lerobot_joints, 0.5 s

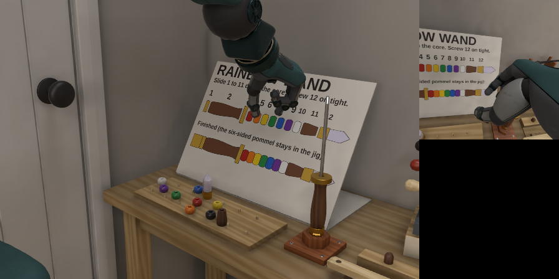R joints 19 22 114 -2 44, 633 -166 238, 40 30 -87, 60 -80 0, 16, tips 16 25 124, 16 68 125, 6 44 74. Torso joints 632. Camera -128 -325 434, 90 32 -31, 33 -94 0
{"j1.pos": 19.4, "j2.pos": 21.7, "j3.pos": 113.5, "j4.pos": -1.6, "j5.pos": 43.6, "grip.pos": 17, "thumb_x.pos": 15.5, "thumb_y.pos": 24.8, "thumb_z.pos": 123.9, "index_x.pos": 15.5, "index_y.pos": 68.1, "index_z.pos": 125.3, "middle_x.pos": 5.7, "middle_y.pos": 43.6, "middle_z.pos": 73.9, "t1.pos": 631.9}

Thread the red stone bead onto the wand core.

{"j1.pos": 12.0, "j2.pos": 34.4, "j3.pos": 114.8, "j4.pos": -15.5, "j5.pos": 43.8, "grip.pos": 17, "thumb_x.pos": 15.4, "thumb_y.pos": 25.2, "thumb_z.pos": 123.7, "index_x.pos": 15.4, "index_y.pos": 68.6, "index_z.pos": 125.7, "middle_x.pos": 6.7, "middle_y.pos": 43.6, "middle_z.pos": 73.8, "t1.pos": 631.9}
